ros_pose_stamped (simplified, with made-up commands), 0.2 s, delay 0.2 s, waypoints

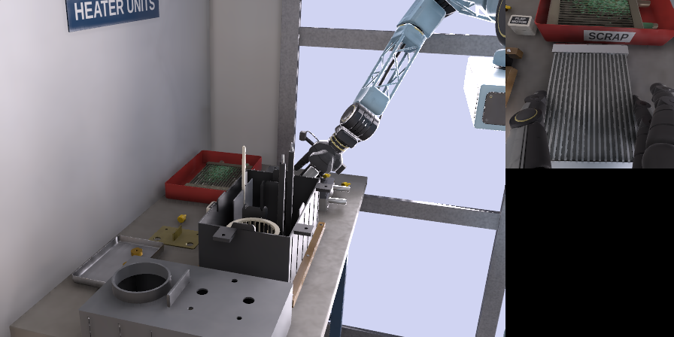R 591 -230 40, 61 -1 -79, 1 -100 1, 146, tips 0 -87 178, 30 109 169, 0 82 180, -30 109 169. Base. Camera 276 1221 651, 28 -89 -35, -95 -30 2
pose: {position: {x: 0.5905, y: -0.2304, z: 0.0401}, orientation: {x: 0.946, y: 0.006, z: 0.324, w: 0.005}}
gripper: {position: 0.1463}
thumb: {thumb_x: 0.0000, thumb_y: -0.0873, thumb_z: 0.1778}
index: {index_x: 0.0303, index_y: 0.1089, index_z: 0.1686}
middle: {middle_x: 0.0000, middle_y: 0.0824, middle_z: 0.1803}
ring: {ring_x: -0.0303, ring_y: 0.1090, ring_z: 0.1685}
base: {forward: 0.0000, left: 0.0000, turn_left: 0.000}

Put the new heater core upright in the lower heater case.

pose: {position: {x: 0.5933, y: -0.2309, z: 0.0787}, orientation: {x: 0.974, y: 0.042, z: 0.225, w: 0.000}}
gripper: {position: 0.1313}
thumb: {thumb_x: 0.0000, thumb_y: -0.0583, thumb_z: 0.1852}
index: {index_x: 0.0303, index_y: 0.0969, index_z: 0.1754}
middle: {middle_x: 0.0000, middle_y: 0.0349, middle_z: 0.1858}
ring: {ring_x: -0.0303, ring_y: 0.0969, ring_z: 0.1751}
base: {forward: 0.0006, left: 0.0000, turn_left: 0.000}
